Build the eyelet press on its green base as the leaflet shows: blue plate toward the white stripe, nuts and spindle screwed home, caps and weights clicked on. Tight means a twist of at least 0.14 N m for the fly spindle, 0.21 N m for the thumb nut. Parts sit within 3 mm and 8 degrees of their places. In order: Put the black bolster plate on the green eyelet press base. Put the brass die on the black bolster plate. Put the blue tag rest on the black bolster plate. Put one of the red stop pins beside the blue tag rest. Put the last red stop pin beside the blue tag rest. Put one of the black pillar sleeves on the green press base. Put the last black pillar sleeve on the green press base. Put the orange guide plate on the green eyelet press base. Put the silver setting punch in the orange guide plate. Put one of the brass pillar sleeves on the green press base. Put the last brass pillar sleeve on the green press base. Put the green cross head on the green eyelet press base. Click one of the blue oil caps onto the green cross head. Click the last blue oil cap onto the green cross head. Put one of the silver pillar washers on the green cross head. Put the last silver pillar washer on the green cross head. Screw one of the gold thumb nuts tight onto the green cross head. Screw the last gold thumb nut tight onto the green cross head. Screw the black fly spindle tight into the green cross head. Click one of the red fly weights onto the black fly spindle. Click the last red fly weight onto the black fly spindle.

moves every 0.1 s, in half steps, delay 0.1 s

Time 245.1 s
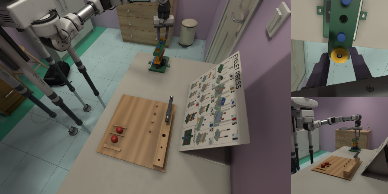C553 R522617450500600500401500488037e437569480

R500498500497382500500
R500500500500382500500
R500500500500380500500
R499500499500380500500
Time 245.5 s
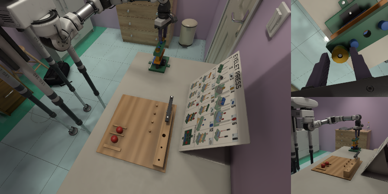C553 R522617450500600500443500418037e437567480

R500500500499382499500
R500498500499382499500
R500498500499382499500
R500500500500380500500
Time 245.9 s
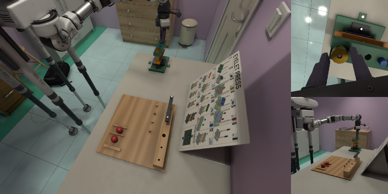C553 R522617449500600500524500403037e436564480

R500500500500380500500
R500500500499382499500
R500500500499382499500
R500498500497380500500
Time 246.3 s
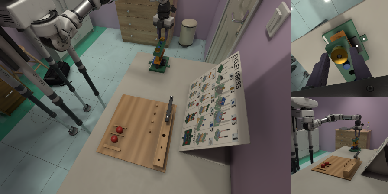C553 R522617449501600500588499453037e436560479

R500500500497380500500
R500500500500382500500
R500500500500382500500
R501498499500406500479
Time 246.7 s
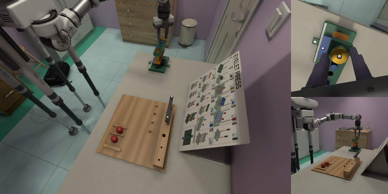C553 R522617449501600500594499535037e435556478

R500500500500452500500
R500500500500486500500
hold
hold
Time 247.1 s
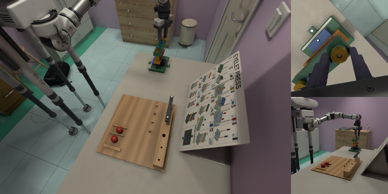C553 R522617449501600500577499563032e435553477

hold
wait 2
R500500500500526500500
R500500500500570500500
R500500500500604500500
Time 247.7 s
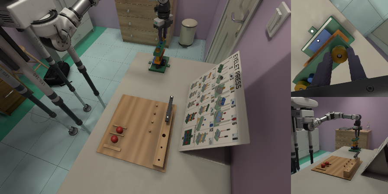C553 R522617449500600500581500559027e435553477

R500500500500618500500e502528510
R501500501501620501500
R501500501501618501500
R501500501500618500500
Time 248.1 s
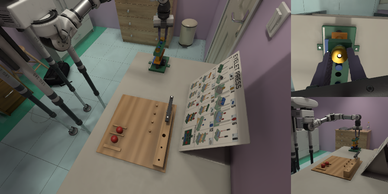C553 R522617449500600500599500484027e436558478

R500500500500620500500
R500500500501620499500
R500500500501618499500
R501500501500618500500
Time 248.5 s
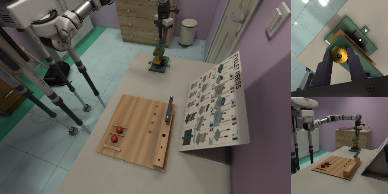C553 R522617449500600500554500416027e436562479

R501500501501620501500
R501500501503620500500
R500500500501618499500
R500500500501618499500
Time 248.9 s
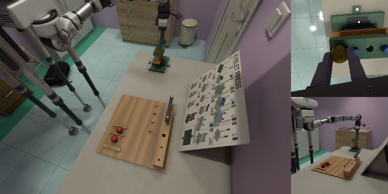C553 R522617449500600500472500404027e437565480

R500500500503620500500
R501500501503620500500
R501500501500618500500
R500500500500618500500
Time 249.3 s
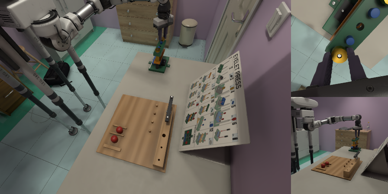C553 R522617449500600500410500457027e437567480

R500500500501620501500
R500500500503620500500
R500500500501618499500
R500500500500618500500
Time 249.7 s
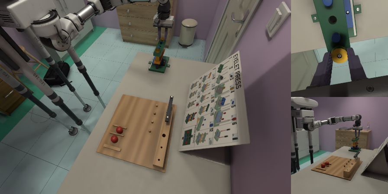C553 R522617449500600500408500539027e437569480

R501500501501620501500
R501500501501620501500
R500500500503620500500e501516501
R500500500501594499500
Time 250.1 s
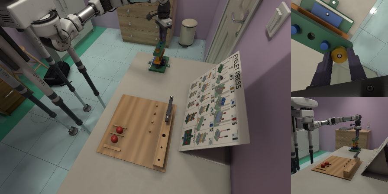C553 R522617449500600500468500595027e438571480

R500500500500548500500
hold
hold
R501500501500500500510
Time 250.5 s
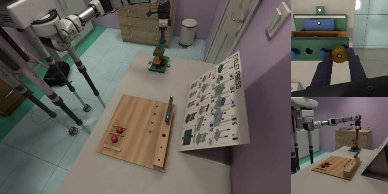C553 R522617449501600500510500600027e438573481

hold
hold
R500500500
R499500499500492500500
R499500499500454500500
